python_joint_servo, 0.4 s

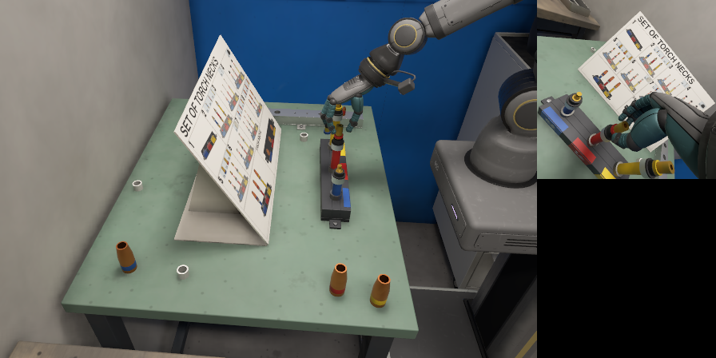R joints 16 -12 9 137 29 21 -35, 417 -2 154, 0 3 -100, 100 8 0, 21, tips 13 23 105, 20 56 106, 5 57 105. Torso joints 568. Base. Camera 515 742 627, 6 -76 -64, -100 -7 0
arm.servo_j([0.277, -0.207, 0.154, 2.389, 0.500, 0.361, -0.605])
arm.gripper.move(0.021)
arm.move_thumb(0.013, 0.023, 0.105)
arm.move_index(0.020, 0.056, 0.106)
arm.move_middle(0.005, 0.057, 0.105)
torso.move(0.568)
base.move(0.000, 0.000, 0.000)

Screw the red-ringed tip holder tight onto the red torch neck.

arm.servo_j([0.126, 0.084, -0.193, 2.085, 0.810, 0.985, -1.798])
arm.gripper.move(0.022)
arm.move_thumb(0.013, 0.022, 0.105)
arm.move_index(0.020, 0.057, 0.106)
